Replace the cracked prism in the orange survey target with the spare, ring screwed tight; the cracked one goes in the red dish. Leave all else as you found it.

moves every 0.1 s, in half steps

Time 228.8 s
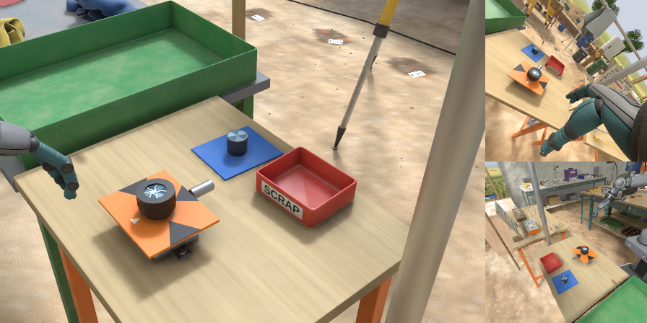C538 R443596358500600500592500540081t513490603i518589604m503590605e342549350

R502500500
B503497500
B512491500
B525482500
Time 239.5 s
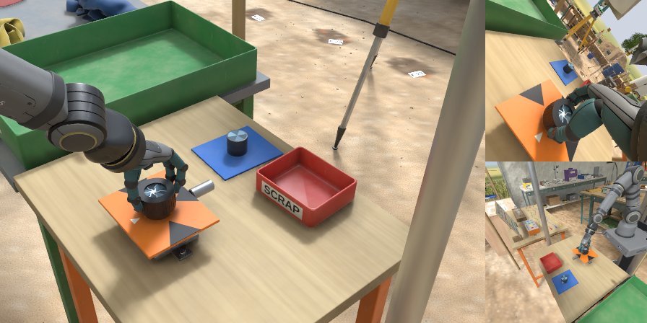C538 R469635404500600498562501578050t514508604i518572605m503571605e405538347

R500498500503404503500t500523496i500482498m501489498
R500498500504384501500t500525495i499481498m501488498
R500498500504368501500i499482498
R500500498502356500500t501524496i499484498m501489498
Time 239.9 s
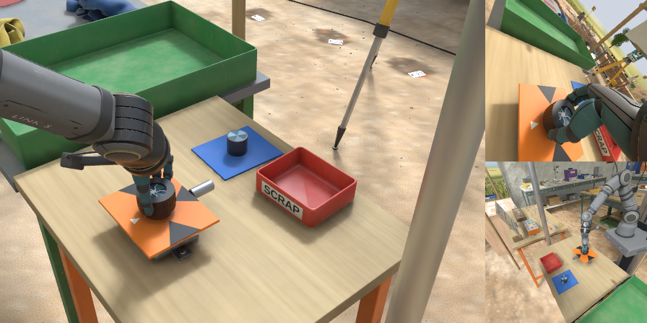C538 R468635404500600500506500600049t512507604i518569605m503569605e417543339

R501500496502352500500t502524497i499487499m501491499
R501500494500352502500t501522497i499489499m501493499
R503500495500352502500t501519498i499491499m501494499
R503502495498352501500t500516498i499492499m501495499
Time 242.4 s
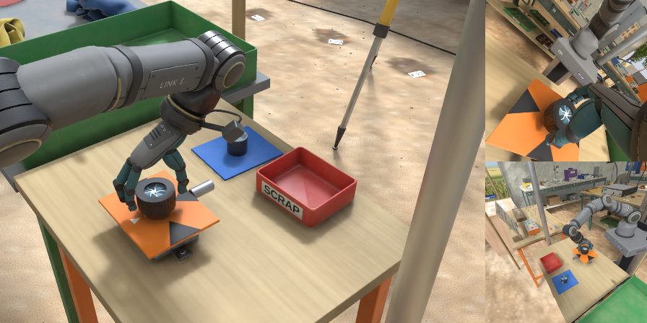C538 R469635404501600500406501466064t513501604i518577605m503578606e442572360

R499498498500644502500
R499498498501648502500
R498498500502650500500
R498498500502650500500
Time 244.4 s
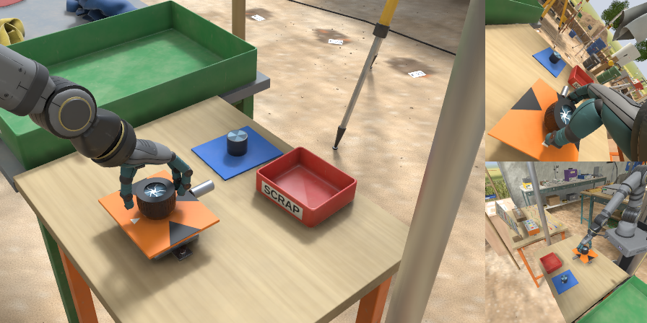C538 R468636405499600499588502547064t513501604i518578605m503578606e398538355

R504496499500560498500
R506496500501564496500
R506496501501572496500
R506496501500596498500e477522566
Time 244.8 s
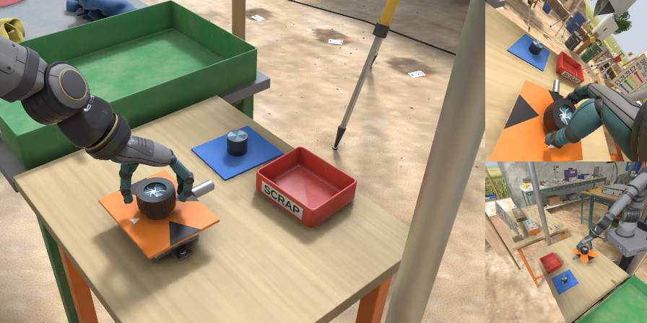C538 R469635405499600500599501514064t513501604i518578605m503578606e393539363

R506496500500620498500
R504496499500638498500
R502498499499646498500
R500500500498648500500
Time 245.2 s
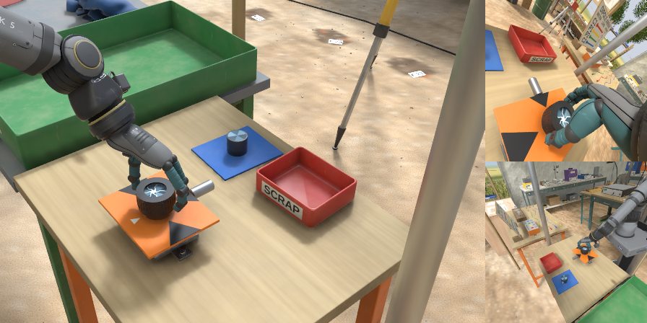C538 R470635404500600500584500445064t513501604i518578605m503578606e392545376

R498502500500648500500
R499502498500648500500
R499502498500648502500
R499502498500646502500
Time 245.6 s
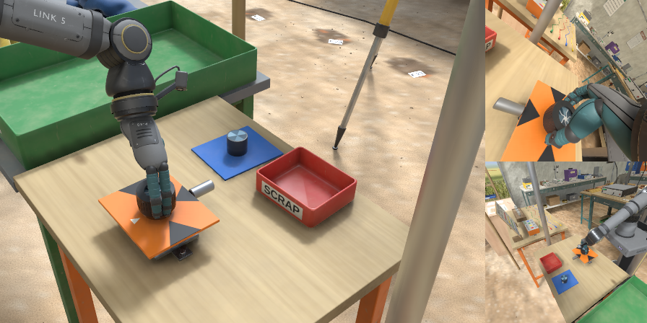C538 R470635404501600500519500402064t513501604i518578605m503578606e399557389

R499502498501646502500
R499500498500646502500
R499500496500648502500
R499498496500648502500
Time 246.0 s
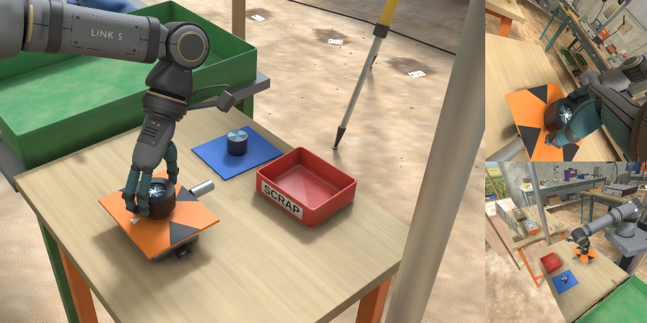C538 R469635404501600500444500417064t513501604i518578605m503578606e413569393

R499498496501636502500t500505500i500496500m500496500
R499496496501596502500t500506500i500495500m500491500
R501496496502554500500i500495500m500495500
R501498496500522500500t500505500i500495500m500495500
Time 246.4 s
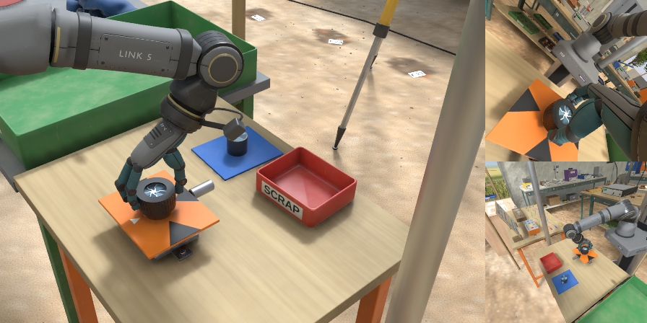C538 R469635404500600500411500455054t513506604i518573605m503573606e421572389

R500498498t500505500i500495500m500500499
Rt500510500i500494500m500496499
Rt502525496i500485498m500491498
Rt503538490i499476496m500486497
Rt503538489i499475495m501486497
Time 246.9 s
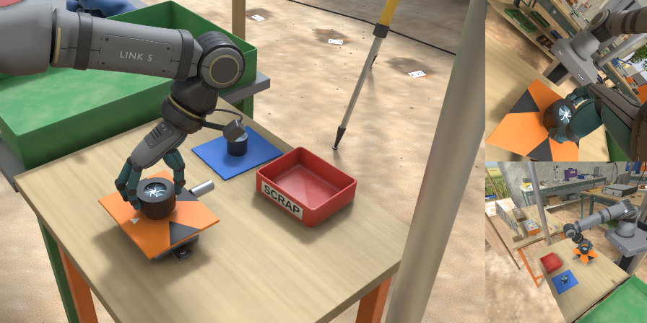C538 R469635404500600500410500457049t513510604i518571605m503571605e421572389

R500498498500492500500i499475495m501485497
R500498498500464500500t503533492i499478497m501486498
R500498498500430500500t502526495i499482498m501489499
R502498500500394500500t502519497i499487499m501491499
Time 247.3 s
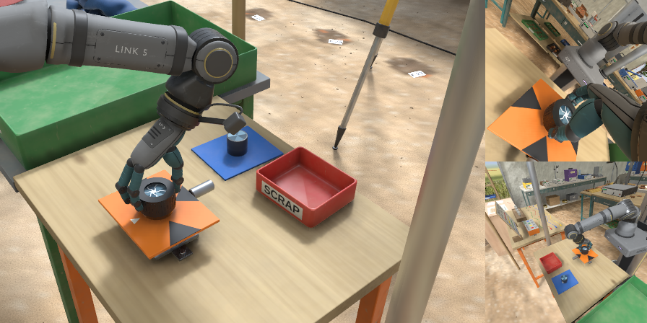C538 R469635404501600500421501439049t513509605i518570605m503571605e420571390

R502498500500372500500t501514498i499490499m501494499
R502498500500358502500t501510499i499493499m501495499
R502498500498354501500t500508500i499494500m500496500
R502498500498352500500t500510500m500495500
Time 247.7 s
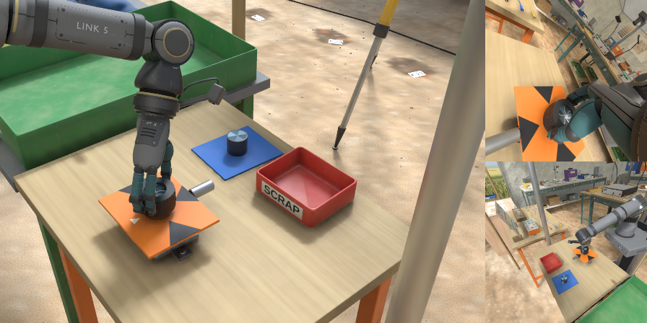C538 R470635404500600500482500402051t513508605i517571605m503571605e409566393

R501498502498350500500t501517498i500490499m500493499
R501498502500350500500t502526495i500484498m501490498
R500498502498350500500t503538489i500476495m501486497
R500498502500350500500
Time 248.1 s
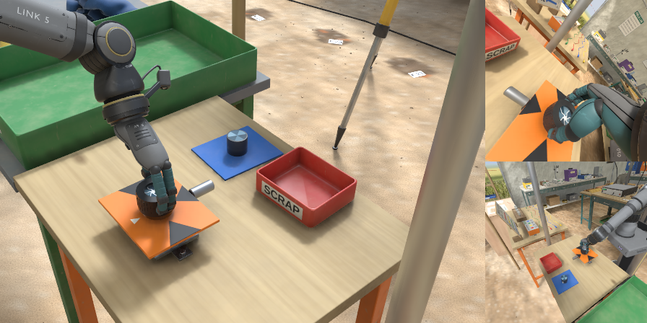C538 R470635405500600500558500419049t513509605i518569605m503570605e396553386

R500498500500350500500t502535490i499478496
R500498500500350500500t502531493i499482497m501489498
R498498500500354500500t501524496i499487499m501492499
R498498500500366500500t500518498i500491499m501495499
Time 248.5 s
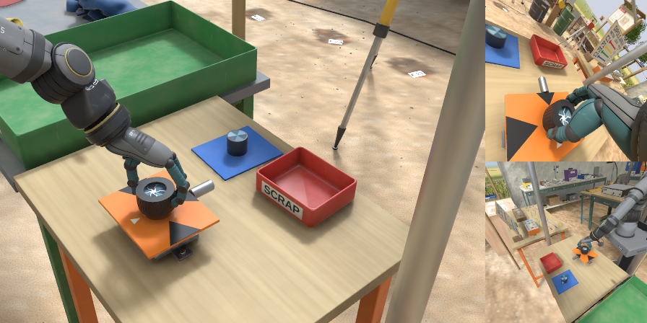C538 R469635405500600500599500485049t513508605i517569605m503570605e392542371

R496500499500376502500t500513499i500494500m501496500
R498500500500396500500t499509500i500496500m500497500
R499500498500418500500t499507500i500496500
R500498498502438499500t499511499i500492500m500494499
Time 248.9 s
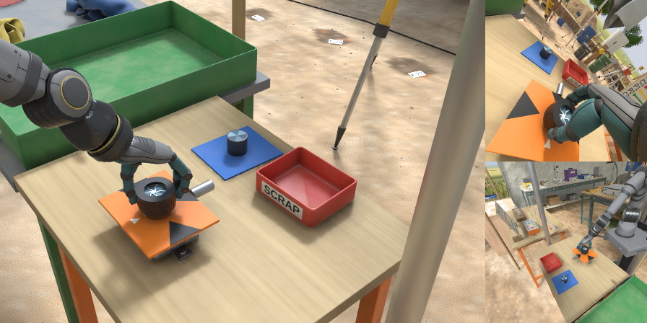C538 R469635405499600499592501539051t513508605i518571605m503572606e396538359

R502500499502450499500t501519497i499487499m501491498
R502500499500454500500t502531493i499479497m501487498
R502500499500454500500t503537489i499475495m501485497e530500462
R500498498500454500500t502534491i499477496m501486498
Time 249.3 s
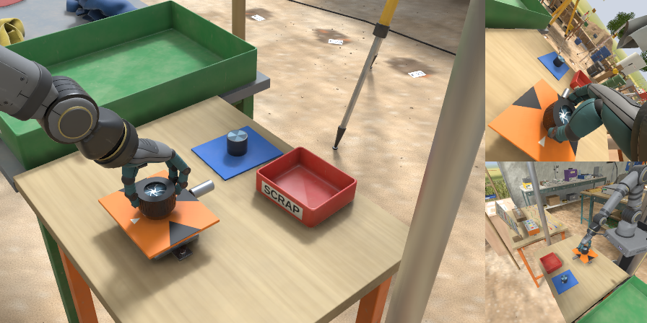C538 R469635404500600499579500561049t514510605i518570605m503571605e400537352

R500500498500444500500t501531493i499479497m501487498
R502498499501432502500t500526494i499483497m501489498
R502498499501422502500t499519497i500486499m501491499
R502498500503408503500t498513498i500490499m501493499e562520460
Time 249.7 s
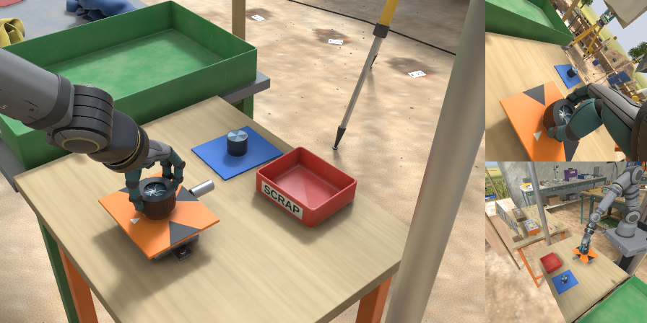C538 R468635404500600498554501584049t514509605i518571605m503571606e406539346

R502498500504388501500t498510499i500492500m501495499
R500498498504370501500t498508499i499494499
R500498498502358500500i499494500
R503498497500352500500t500516498i499492499m500495499
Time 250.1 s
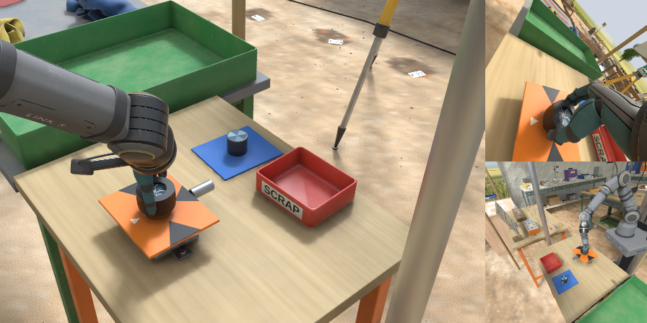C538 R468635404500600500489500599051t513506604i517569605m504570605e419544341

R503498495500350500500t501525496i500487499m500492499
R503498495500350502500t501533493i500483497m500491498
R505498495498352501500t500532494i500484498m500491499
R505498497498352501500t500528495i499485498
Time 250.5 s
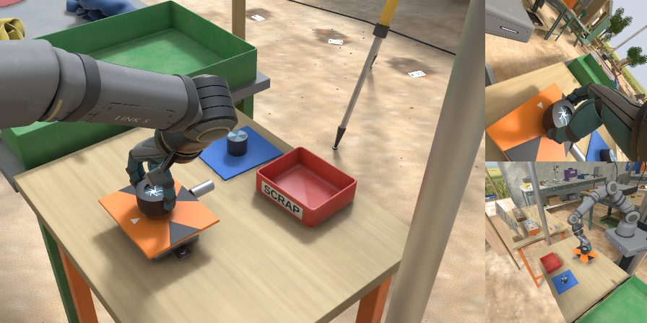C538 R469634404500600501421500561049t514508604i518569605m504570605e434556343

R505498497498352500500t499524496i499487498m500492499
R504498499498350500500t499520497i499489499m500493499
R504498501498350500500t498516498i500491499m500494499
R504498501498350500500t498514498i500492499m501495499
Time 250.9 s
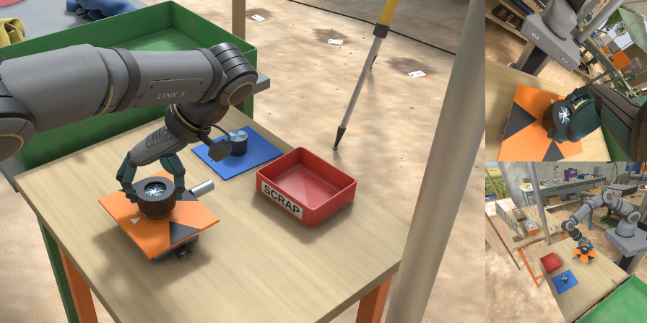C538 R469634404500600501401500486050t513508605i518570605m503571606e441567355

R504498501498352500500t498513498i500493499
R501498502496370499500t499507500i500496500m500497500
R501498502496412499500t501501500i500499500m500499500
R500498502498452500500t501499500i500501500m499500500
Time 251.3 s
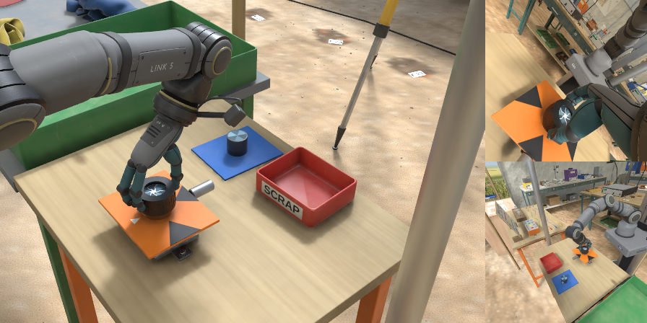C538 R469634404500600500429500430052t514507604i518571605m504572606e440570364

Rt500499500i500501500m500501500
Rt500498500i500502500m500502500
Rt499498500i500502500m500503500
Rt499493500i500507500m500507500
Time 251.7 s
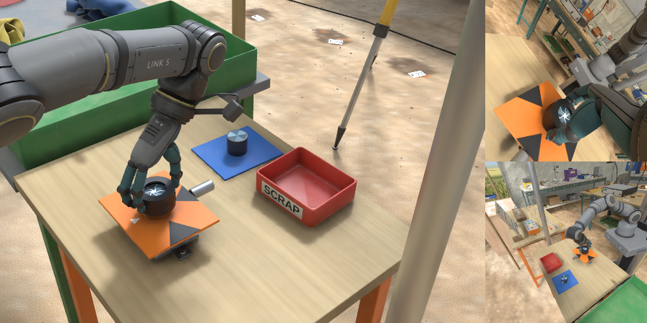C538 R469634404500600500432500426056t514505604i518573605m503574606e439570365

Rt499494500i500505500m500505500
Rt499496500m500503500
R500498498500514500500
R500498498500542500500t500501500
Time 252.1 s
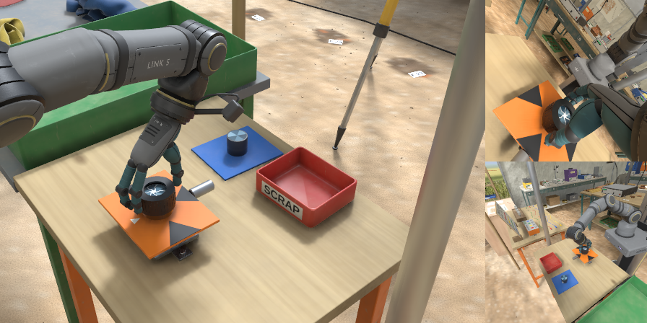C538 R469634404500600500430500428066t513500604i518578605m503578606e439570365

R500500498500578500500
R500500498500610500500
R499500498500632500500
R499498498500642500500
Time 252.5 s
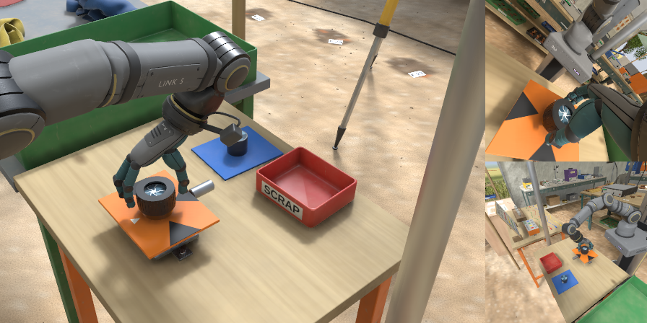C538 R469635404501600500403501477065t513501604i518578605m503578606e441570360

R499498498500648502500
R498498500500650502500
R498498500501650502500
R498498500502650500500
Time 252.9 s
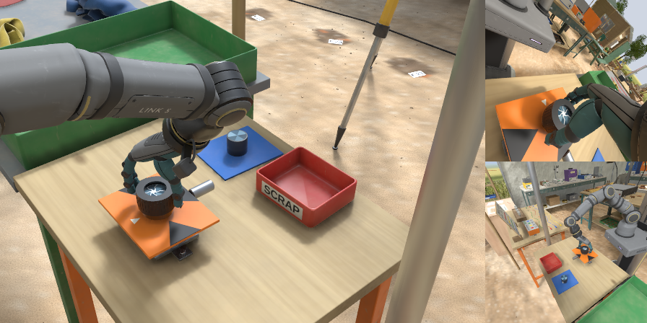C538 R469634404500600500415500553065t513501604i518578605m503578606e438561348

R498498500502650500500
R500500500500650500500
R500500500500650500500
R500500498500648500500
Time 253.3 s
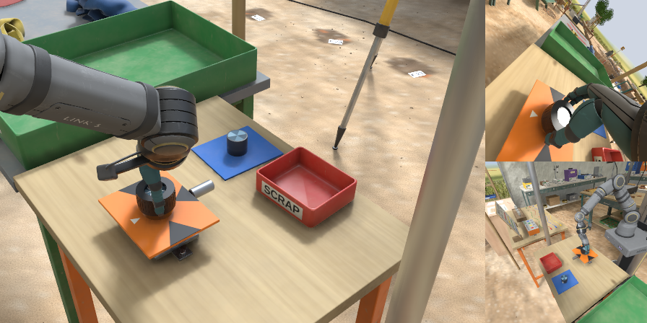C538 R468634405500600500479500598065t513501604i518578605m503578606e425548340

R500500498500646500500
R503502497500644500500
R503502497500632500500
R503500497500606498500
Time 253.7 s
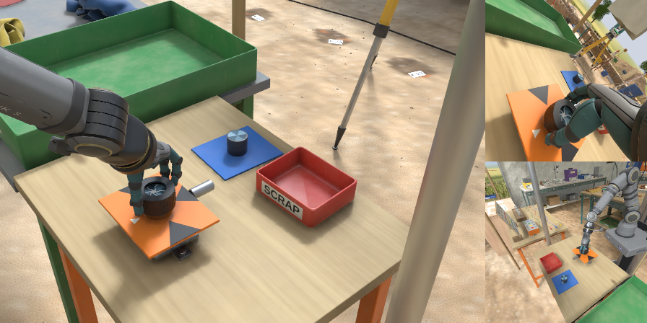C538 R468635404499600499552502586065t513501604i518578605m503578606e410540344

R502498499501578496500
R504496501500558498500
R503496503500550498500
R503498503502548500500
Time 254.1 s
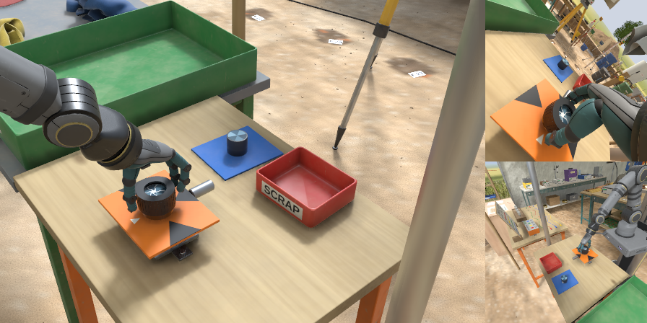C538 R469635404499600499577501564065t513501604i518578605m503578606e402538350

R501498502502548499500
R502498500502552500500e468500539
R502498500500558500500
R504496499500564498500
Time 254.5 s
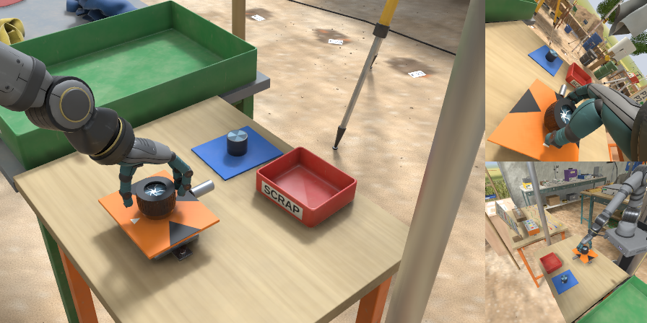C538 R468635405498600500592502540065t513501604i518578605m503578606e397538356

R506496500499568496500
R506494500499580496500e477512552
R508494502499602498500
R506496500500624498500
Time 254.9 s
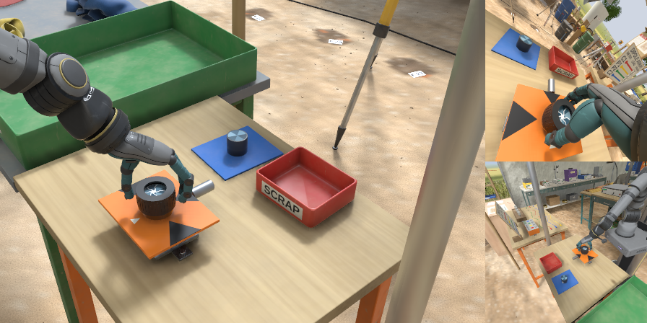C538 R469634404499600500600501496065t513501604i518578605m503578606e393539364

R504498501500640498500
R502500500500646498500
R500502500500648498500
R499502498500648500500
